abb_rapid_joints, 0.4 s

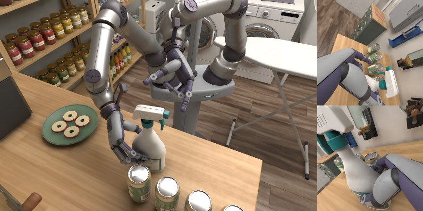R joints 18 25 88 62 33 -33, 609 -296 88, 29 78 -55, 94 -35 1, 52, tips 17 16 137, 25 84 138, 5 85 137, -15 82 134. L joints -54 46 59 118 -59 -13, 545 -230 249, 69 -65 -32, -48 -75 46, 71, tips 17 12 136, 28 -114 137, 6 -36 99, -11 -31 88. Camera 1000 -299 653, -72 8 -69, 10 99 1
T_ROB_R: MoveAbsJ [18.2,24.9,87.5,62.4,32.6,-32.6], vmax, fine, tool0;
T_ROB_R: g_MoveTo 52.4;
T_ROB_R: Set_thumb [16.7,15.5,136.7];
T_ROB_R: Set_index [25.5,84.3,137.8];
T_ROB_R: Set_middle [5.5,84.5,137.3];
T_ROB_R: Set_ring [-14.6,82.2,134.1];
T_ROB_L: MoveAbsJ [-53.6,46.1,58.7,118.4,-58.5,-13.3], vmax, fine, tool0;
T_ROB_L: g_MoveTo 71.0;
T_ROB_L: Set_thumb [16.6,12.5,135.6];
T_ROB_L: Set_index [28.3,-113.8,137.3];
T_ROB_L: Set_middle [5.5,-36.2,98.8];
T_ROB_L: Set_ring [-10.9,-30.6,88.3];

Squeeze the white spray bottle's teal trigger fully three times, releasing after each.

T_ROB_R: MoveAbsJ [17.4,22.5,92.6,68.1,26.8,-36.4], vmax, fine, tool0;
T_ROB_R: g_MoveTo 35.7;
T_ROB_R: Set_thumb [17.7,37.4,133.7];
T_ROB_R: Set_index [24.4,72.8,136.7];
T_ROB_R: Set_middle [5.5,77.0,136.4];
T_ROB_R: Set_ring [-14.6,78.2,133.1];
T_ROB_L: g_MoveTo 71.1;
T_ROB_L: Set_thumb [16.5,12.1,135.8];
T_ROB_L: Set_index [28.4,-113.9,137.3];
T_ROB_L: Set_middle [5.5,-36.4,98.7];
T_ROB_L: Set_ring [-11.0,-30.9,87.8];
